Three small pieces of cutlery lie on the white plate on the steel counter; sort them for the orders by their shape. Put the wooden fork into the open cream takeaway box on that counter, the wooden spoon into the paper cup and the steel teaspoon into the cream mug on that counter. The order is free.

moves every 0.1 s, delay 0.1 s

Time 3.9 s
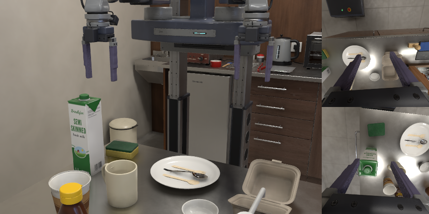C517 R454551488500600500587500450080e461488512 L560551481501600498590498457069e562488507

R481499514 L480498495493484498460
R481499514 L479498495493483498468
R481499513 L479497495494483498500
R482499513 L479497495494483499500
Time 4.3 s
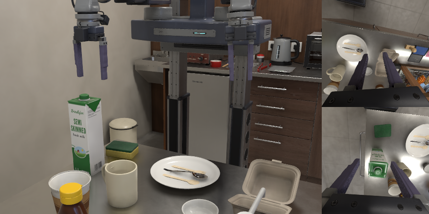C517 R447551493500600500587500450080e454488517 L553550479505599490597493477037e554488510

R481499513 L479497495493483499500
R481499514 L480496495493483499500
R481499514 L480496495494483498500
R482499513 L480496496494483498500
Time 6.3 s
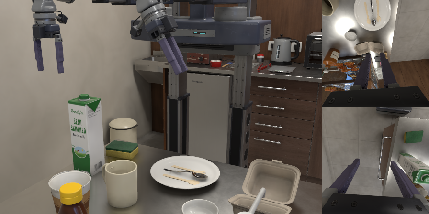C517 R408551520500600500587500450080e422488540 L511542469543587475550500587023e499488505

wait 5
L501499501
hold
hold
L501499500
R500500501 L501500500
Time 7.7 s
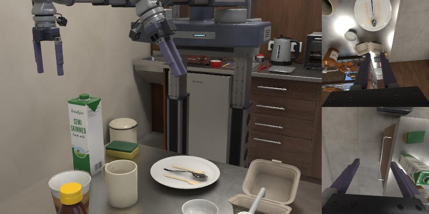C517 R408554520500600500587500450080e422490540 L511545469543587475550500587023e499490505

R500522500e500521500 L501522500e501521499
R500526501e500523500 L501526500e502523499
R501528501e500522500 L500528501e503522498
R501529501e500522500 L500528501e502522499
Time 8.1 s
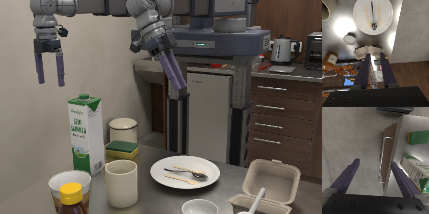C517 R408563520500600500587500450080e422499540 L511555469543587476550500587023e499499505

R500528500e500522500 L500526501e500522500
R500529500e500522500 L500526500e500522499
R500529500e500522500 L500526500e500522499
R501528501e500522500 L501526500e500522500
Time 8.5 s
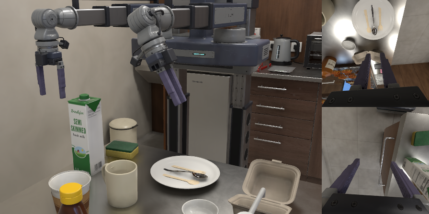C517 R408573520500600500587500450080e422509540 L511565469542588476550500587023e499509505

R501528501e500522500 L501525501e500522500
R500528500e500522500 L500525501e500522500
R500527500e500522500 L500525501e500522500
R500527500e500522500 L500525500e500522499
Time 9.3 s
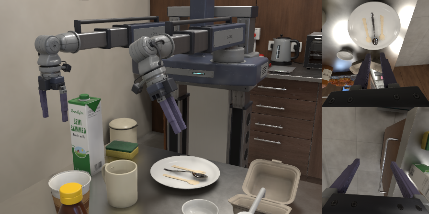C517 R408593520500600500587500450080e422529541 L511585469542588476550500587023e500529505

R500528500e500522500 L500525500e500522500
R501528501e500522500 L500525500e500522499
R501527501e500522500 L500525501e500522500
R500527500e500522500 L501525501e500522500
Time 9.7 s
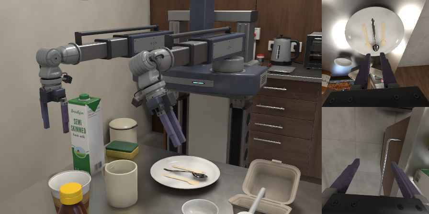C517 R408603520500600500587500450080e422539540 L511595469542587476550500587023e499539505

R500524500e500522500 L501522500e499522500
R500520500e500521500 L500518500e497521501
R500513501e500514500 L500512501e498514501
R500505501e500506500 L501505501e499506500
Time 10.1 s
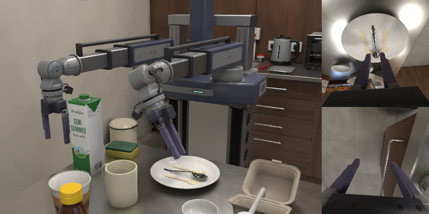C517 R408612520500600500587500450080e422549540 L511604469543587475550500587023e499549505

L501500500
R501499500
hold
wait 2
R500501500 L500501501
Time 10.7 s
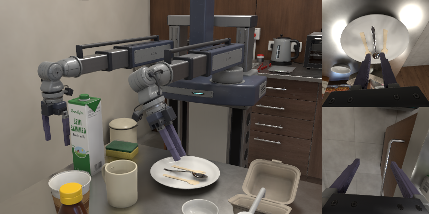C517 R408613520500600500587500450080e422550540 L511605469543587475550500587023e499550505

R500507500e500508500 L500507501e500508500
R500516501e500516500 L500516500e500516500
R500522501e500522501 L501522500e500522499
R500523500e500523500 L501522500e500523500
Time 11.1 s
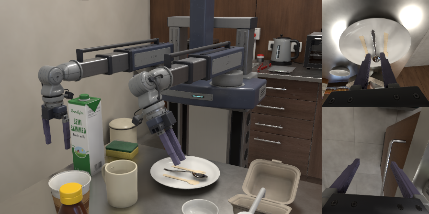C517 R408617520500600500587500450080e422554540 L511608469543587475550500587023e499554505

R501518500e500519500 L500518500e499519500
R501510500e500511500 L500510501e499511500
hold
hold
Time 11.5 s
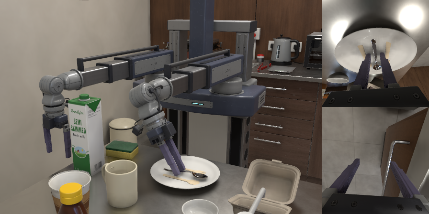C517 R408625520500600500587500450080e422562540 L511616469544587475550500587024e499562505

hold
hold
L500499500500500500477
hold
hold
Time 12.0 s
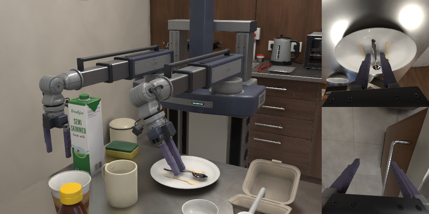C517 R408624520500600500587500450080e422562540 L511616469543587475550500587022e499562505

hold
hold
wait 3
R500498501 L501498500
R500495501 L501495500
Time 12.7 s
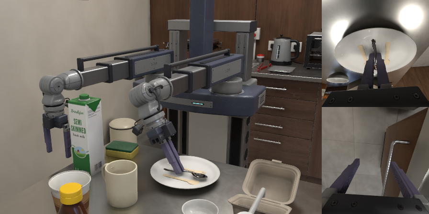C517 R408624520500600500587500450080e422562540 L511616469544587475550500587006e499562505

R500489501e500491500 L500489500e500491500
R500483500e500484500 L500483501e499484500
R501477500e500480500 L500477501e499480501
R501472500e500478500 L501472500e497478501
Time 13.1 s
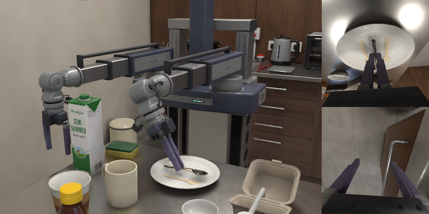C517 R408621520500600500587500450080e422558540 L511612469544587475550500587006e499558505

R501470501e500477500 L501470500e497477501
R500470501e500478500 L500471501e497478501
R500470500e500478500 L500471501e498478501
R500470500e500478500 L500473500e499478500
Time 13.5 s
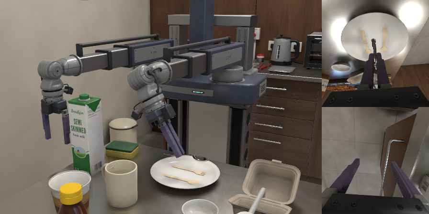C517 R408611520500600500587500450080e422548541 L511602469545586474550500587006e498548506

R500470500e500478500 L500472500e499478500
R500470500e500478500 L501472500e499478500
R501470501e500478500 L501472500e499478500
R501470501e500478501 L501473500e500478500
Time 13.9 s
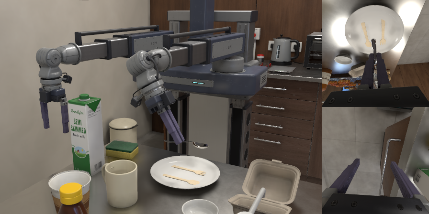C517 R408601520500600500587500450080e422538540 L511592469545586474550500587006e498538506

R500470500e500478500 L500473501e499478500
R500470500e500478500 L500473501e499478500
R500473500e500478500 L500475500e501478499
R501479501e500480500 L501481500e503480498
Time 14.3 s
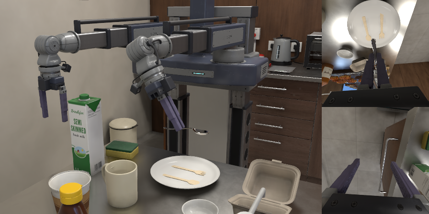C517 R408591520500600500587500450080e422528540 L511582469545586474550500587006e498528506

R501487501e500488500 L501489500e502488499
hold
R500500500
hold
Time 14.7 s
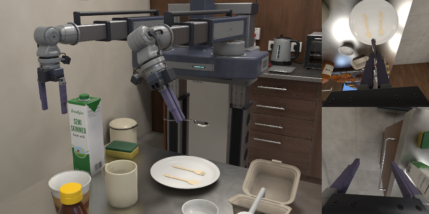C517 R408585520500600500587500450080e422522541 L511577469543587475550500587006e499522505

L500499501
hold
L498502500501499502500
L495507497503499507500
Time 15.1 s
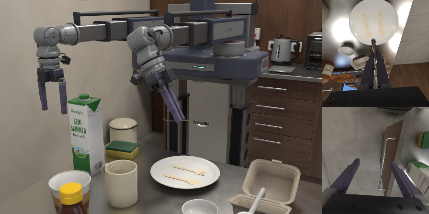C517 R408585520500600500587500450080e422522540 L511577469543587475550500587006e499522505

L492511495505499512500
L489513494507498516500
L488513493508498517500
L487510492508498518500
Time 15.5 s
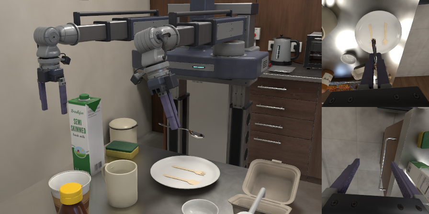C517 R408585520500600500587500450080e422522540 L507582467527595484547501588006e503522499

L487507492508498518500
L487504493508498518500
L487501493508498518500
L487498493508498518500
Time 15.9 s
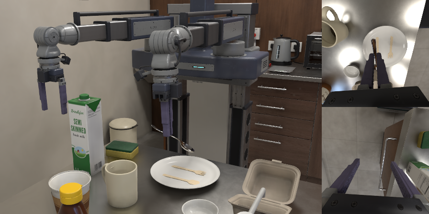C517 R408585520500600500587500450080e422522541 L501585464501600496544503590006e511522489

L486495492508497518500
L485492491508497518500
L482488488508498518500
L477485483508498518500
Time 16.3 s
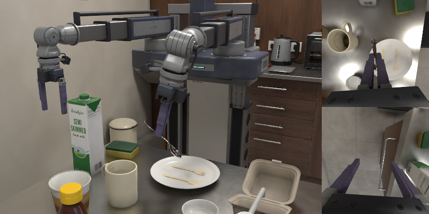C517 R408585520500600500587500450080e422522541 L495583460475596508540503592006e519522479

L472482477508498518500
L468480472508498518500
L466477469508498518500
L466474469508498518500
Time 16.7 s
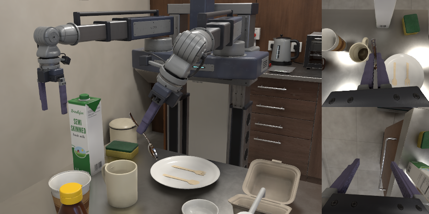C517 R408585520500600500587500450080e422522540 L482576449450585518536502593006e522522464

L470475473507498516500
L478480480505498512500
L487486488503499508500
hold
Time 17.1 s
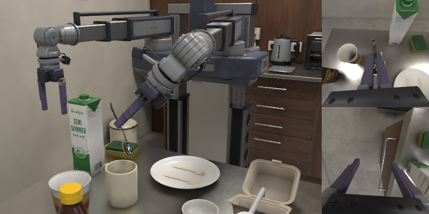C517 R408585520500600500587500450080e422522540 L471567438433571524534500594006e520522448

L499497500
hold
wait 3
L500499502
hold
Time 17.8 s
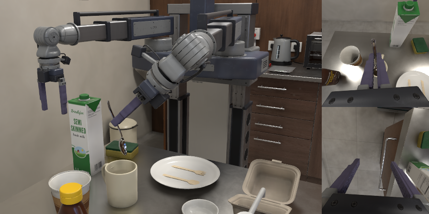C517 R408585520500600500587500450080e422522540 L470566437432569524534500594006e520522446

hold
hold
R500501501 L500500500
R500506501e500507500 L500505500e500507500
R500513500e500514500 L501513501e501514500
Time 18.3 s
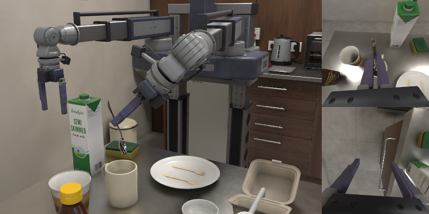C517 R408585520500600500587500450080e422523541 L470566438432569524534500594006e520523447

R500520500e500519500 L501520501e500519501
R501526501e500522500 L500526501e498522501
R501529501e500523501 L500528501e497523501
R500529501e500522500 L500527501e498522501
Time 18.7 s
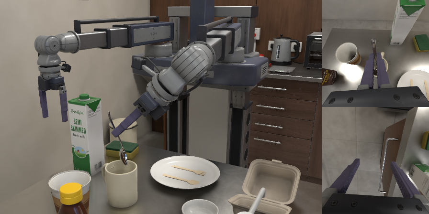C517 R408593520500600500587500450080e422530540 L470575438433570524534500594006e520530447

R500527500e500522500 L500524501e500522500
R500528501e500522500 L500524500e500522500
R500527501e500522500 L501524500e500522500
R500528501e500522500 L501524501e500522500
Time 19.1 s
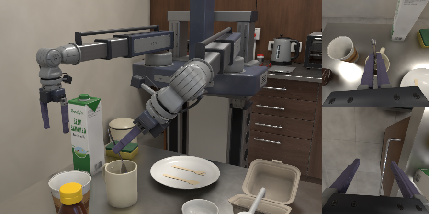C517 R408603520500600500587500450080e422540540 L470585438433571524534500594006e519540447

R500528500e500522500 L501524501e500522501
R501524500e500522500 L500521501e501522500
R501518501e500519500 L500514501e503519499
hold
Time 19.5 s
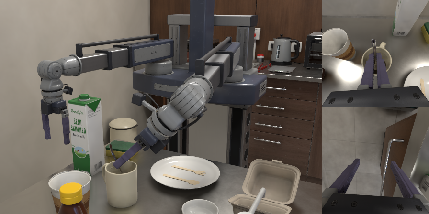C517 R408613520500600500587500450080e422550540 L470595438433570524534500594006e519550447

hold
hold
L500499500500500500510
hold
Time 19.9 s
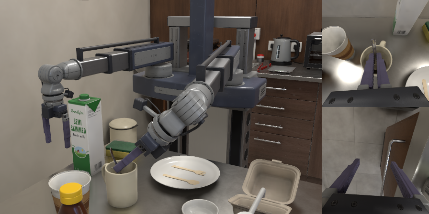C517 R408615520500600500587500450080e422553541 L470596438432569524534500594006e520553447

hold
hold
hold
hold
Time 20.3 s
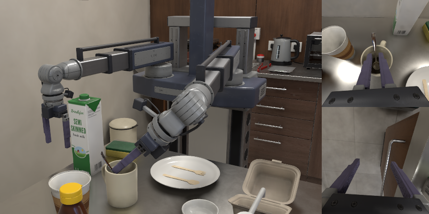C517 R408615520500600500587500450080e422553541 L470596438432569524534500594016e520553447

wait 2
R500497500 L501497501
R500490500e500491500 L501490501e501491501
R500481501e500483500 L500481501e500483500
R500475501e500478500 L500475501e500478500
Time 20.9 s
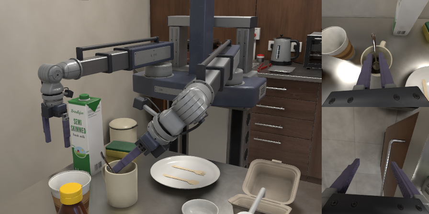C517 R408614520500600500587500450080e422551540 L470595438432569524534500594016e520551447

R500475501e500477500 L500475501e500477500
R500479501e500481500 L500480501e500481500
R500488501e500489500 L500488500e500489500
hold
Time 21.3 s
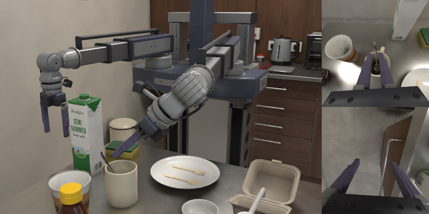C517 R408605520500600500587500450080e422542540 L470586438432569524534500594016e520542447

hold
R501499500
hold
L501498501500500500507
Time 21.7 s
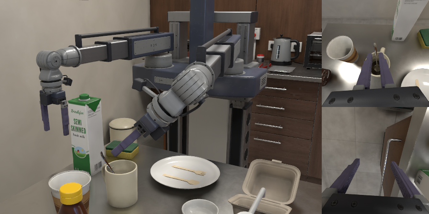C517 R408604520500600500587500450080e422541540 L470585438432569524534500594016e520541447

L507502507499500498500
L517509516497501494500
L526514526496503490500
L534518533495504488500
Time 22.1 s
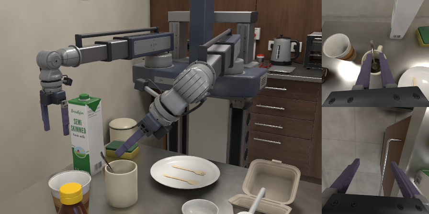C517 R408604520500600500587500450080e422541540 L472586439434571524534500594019e521541450

L538519536494504486500
L539518537493505486500
L539516537493505486500
L539515537494504485500
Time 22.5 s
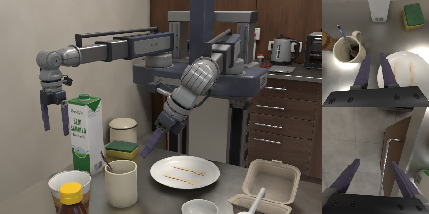C517 R408604520500600500587500450080e422541540 L489595455452585520540502592023e526541467

L540514537494505485500
L540511536493505485500
L535509532494504487500
L526505524496503490500
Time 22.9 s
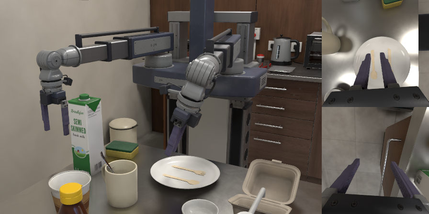C517 R408604520500600500587500450080e422541540 L506601471472595513547501588023e531541486

L515502514498502494500
L506501505
L501500501500500499500
L500499500
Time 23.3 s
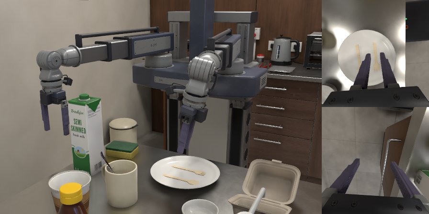C517 R408604520500600500587500450080e422541540 L513602478482598510549500587023e533541495

hold
R500502501 L500502500
R500509501e500510500 L500509501e500510500
R500517500e500517500 L500517501e500517501
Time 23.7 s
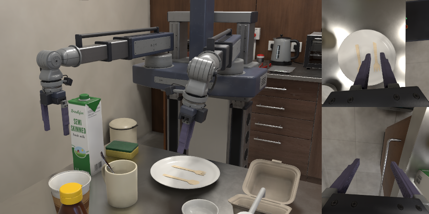C517 R408604520500600500587500450080e422541540 L513603477482598510549500587023e532541495

R500523500e500522500 L500523500e499522501
R500525500e500523500 L500525500e499523501
R500523501e500522500 L500523500e500522500
R500517501e500518500 L500517501e501518500
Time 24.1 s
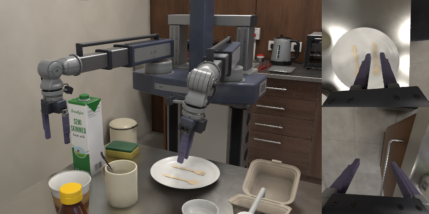C517 R408613520500600500587500450080e422550540 L513612478482598510549500587023e532550495

R500508500e500509500 Le501509500
Re500501500
hold
hold
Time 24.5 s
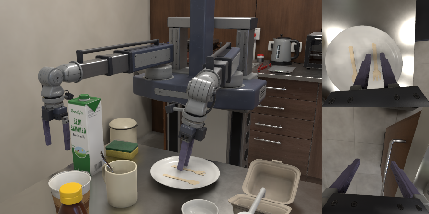C517 R408617520500600500587500450080e422555540 L513616478482598510549500587023e532555495

L500500500
hold
R500501501 L500501500
R500502501 L501502500
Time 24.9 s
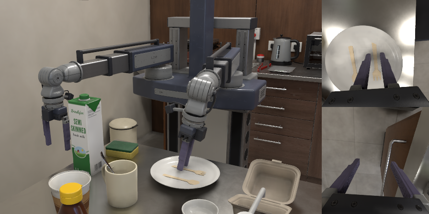C517 R408618520500600500587500450080e422555540 L513616478482598510549500587023e532555495

hold
hold
hold
L500499501500500500477
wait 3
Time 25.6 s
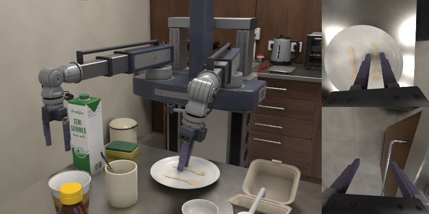C517 R408618520500600500587500450080e422556540 L513617477482598510549500587023e532556495

hold
hold
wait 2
R500498500 L500498500
R500493500e500493500 L500493500e500493500
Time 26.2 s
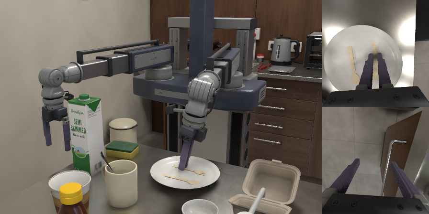C517 R408618520500600500587500450080e422556540 L513617478482598510549500587010e533556495

R500484500e500485500 L500484500e500485500
R501476500e500479500 L500476500e500479500
R501471500e500477500 L500471501e501477499
R500470501e500478500 L500470501e502478499
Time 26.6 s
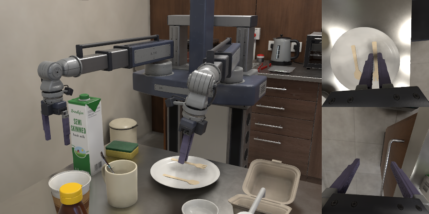C517 R408611520500600500587500450080e422550540 L513610477482598510549500587010e532550495

R500470501e500478500 L500470500e501478499
R500470501e500478500 L500471500e501478499
R500472500e500478500 L500473501e500478500
R500477500e500478500 L500478501e498478502
